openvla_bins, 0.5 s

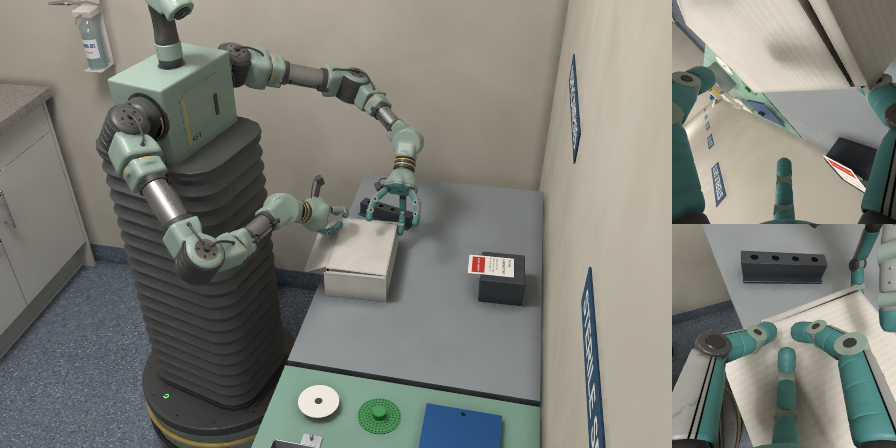R 8 -21 1886, 61 7 79, 55 68 -49, 18, tips 0 -16 147, 14 8 147, -15 12 148. L 160 -3 1848, -18 95 -26, 28 30 91, 127, tips 0 71 147, 62 -36 147, -62 -36 147. Base. Camera 1191, -4 -81 -58

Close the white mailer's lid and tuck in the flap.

120 122 126 168 122 201 30 128 128 128 128 128 128 131 125 127 128 128 128 128 128 128 229 128 128 128 128 128 128 128 128 128 128 128 128
